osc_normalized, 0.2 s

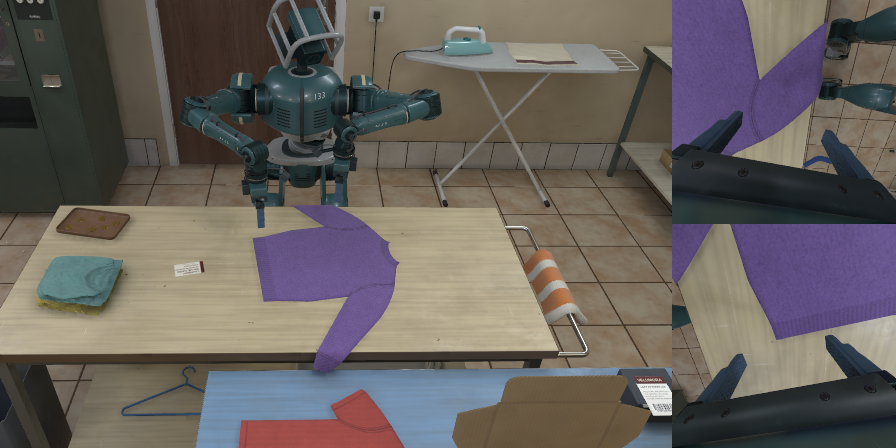R 555 -127 976, 0 0 -100, 98 19 0, 110. L 417 129 979, 0 -4 -100, -99 16 -1, 110. Base. Camera 2067 26 2050, -80 5 -59, 3 100 3

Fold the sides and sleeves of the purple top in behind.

[0.000, 0.000, 0.000, 0.000, 0.000, 0.000, -1.00, -0.004, 0.013, -0.018, 0.043, -0.008, -0.010, -1.00, 0.000, 0.000, 0.000]
